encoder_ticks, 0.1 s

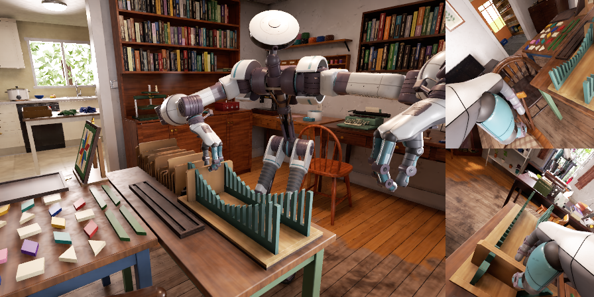R joints 91 39 -67 110 78 -69 -10, 649 -7 150, -2 -7 -100, 27 96 -7, 24, tips 19 36 153, 30 81 155, 5 81 155. L joints 109 66 -70 63 108 -73 -47, 805 616 280, 0 0 -100, -76 65 0, 17, tips 19 -40 153, 30 -78 155, 6 -78 155. Torso joints 427. Base. Camera 1430 637 487, -77 -58 -26, -59 80 -1
3082,2495,1287,3305,2930,1263,1938,24,19,36,153,30,81,155,5,81,155,3283,2800,1257,2762,3272,1222,1511,17,19,-40,153,30,-78,155,6,-78,155,427,0,0,2048

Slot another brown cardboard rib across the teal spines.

3082,2495,1287,3305,2930,1263,1938,19,19,40,153,30,79,155,6,79,155,3283,2800,1256,2762,3272,1222,1511,17,19,-40,153,30,-78,155,6,-78,155,427,0,0,2048
